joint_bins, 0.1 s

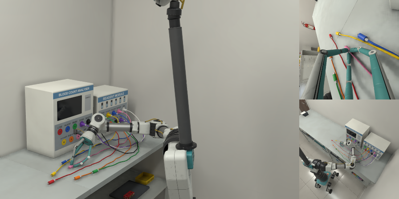R joints 72 69 -63 90 -54 65 -66, 617 -207 914, 21 76 -61, -16 -59 -79, 6, tips 0 -10 199, 8 4 199, -9 4 199. Torso joints 222. Base. Camera -2 1280 1660, 15 -96 -23, -98 -17 6

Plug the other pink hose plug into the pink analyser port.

131 129 129 128 128 131 130 0 128 128 128 128 128 128 128 128 128 128 128 128 128
